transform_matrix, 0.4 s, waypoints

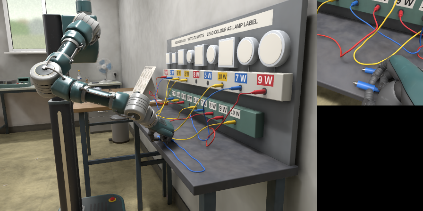R 324 -422 786, -2 48 -88, 100 4 0, 0, tips 18 35 106, 18 56 107, 7 44 66, -10 40 58, -21 39 54. Base. Camera 124 -1269 1085, 22 96 -18, 97 -23 -3
matrix: -0.038 0.999 -0.016 0.324 0.877 0.041 0.479 -0.422 0.480 0.004 -0.877 0.786; gripper: 0.000; thumb: 0.018 0.035 0.106; index: 0.018 0.056 0.107; middle: 0.007 0.044 0.066; ring: -0.010 0.040 0.058; little: -0.021 0.039 0.054
base: 0.000 0.000 0.000

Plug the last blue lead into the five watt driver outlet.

matrix: 0.123 0.992 0.022 0.314 0.854 -0.117 0.507 -0.384 0.506 -0.043 -0.862 0.845; thumb: 0.019 0.043 0.102; index: 0.020 0.049 0.104; middle: 0.007 0.045 0.063; ring: -0.011 0.042 0.057; little: -0.021 0.040 0.051
